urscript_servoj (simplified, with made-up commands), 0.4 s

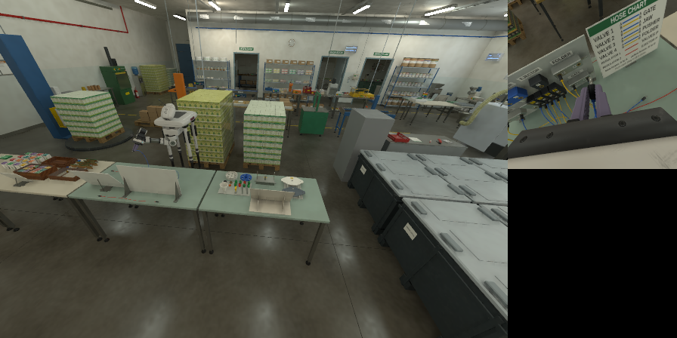R joints 61 102 -53 103 70 -100 55, 789 -122 408, 67 -23 -70, -32 -95 0, 13. Torso joints 606. Base. Camera 2367 1305 1331, -83 -6 -55, -10 99 3
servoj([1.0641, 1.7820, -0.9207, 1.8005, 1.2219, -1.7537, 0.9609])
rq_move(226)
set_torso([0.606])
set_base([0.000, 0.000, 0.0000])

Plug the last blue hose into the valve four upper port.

servoj([0.9522, 1.6971, -1.0295, 1.8371, 1.2269, -1.7021, 0.9740])
rq_move(255)
set_base([0.000, 0.000, -0.0001])
